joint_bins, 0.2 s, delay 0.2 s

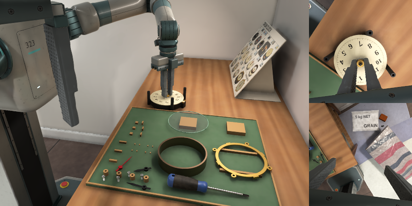R joints 150 71 -116 105 -63 116 -109, 426 -488 349, 0 0 -100, -58 -82 0, 128. L joints 105 53 -111 127 -88 78 -149, 479 256 47, 0 0 -100, 67 74 0, 19. Torso joints 619. Base. Camera 626 -665 508, -19 86 -48, 98 21 0

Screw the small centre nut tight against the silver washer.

128 128 128 128 128 128 128 255 128 128 127 128 128 128 139 67 128 128 128 128
